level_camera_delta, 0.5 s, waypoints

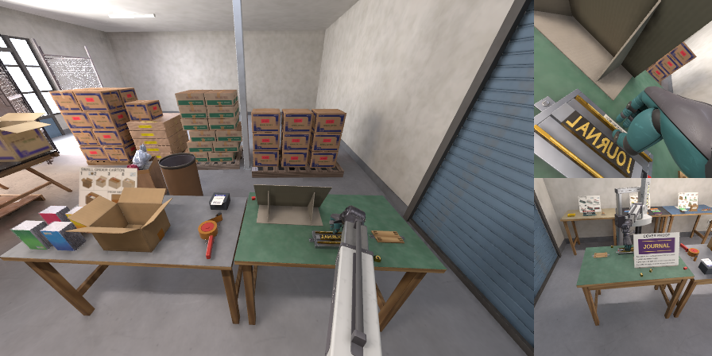R 363 736 693, 1 100 -2, -4 2 100, 13, tips 16 33 122, 21 62 122, 4 62 123, -12 62 119, -28 64 108. Base. Camera 786, 0 51 86, 100 0 0

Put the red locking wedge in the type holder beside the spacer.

R500471500500500500499t500499500i500500500m500500500r500499500l499502500 B500500500
